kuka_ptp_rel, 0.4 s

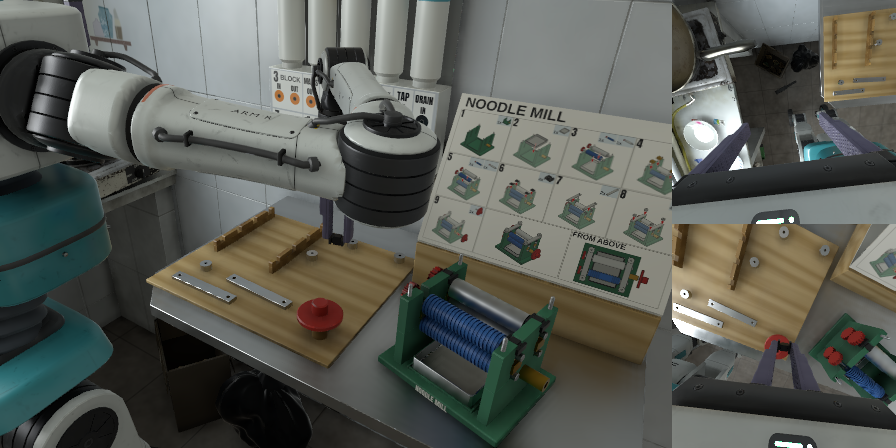R joints 61 80 -58 121 -92 96 28, 359 -368 191, 0 0 -100, 21 -98 0, 24. L joints 132 55 -95 116 -54 105 -115, 331 230 406, 0 0 -100, 0 -100 0, 128. Torso joints 401. Base. Camera -250 -695 578, 77 42 -47, 49 -87 2

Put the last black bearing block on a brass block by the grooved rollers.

R: PTP_REL {A1 -2.44, A2 11.89, A3 1.12, A4 -11.83, A5 3.79, A6 -4.04, A7 -0.98}
R: GRIP(0.2)
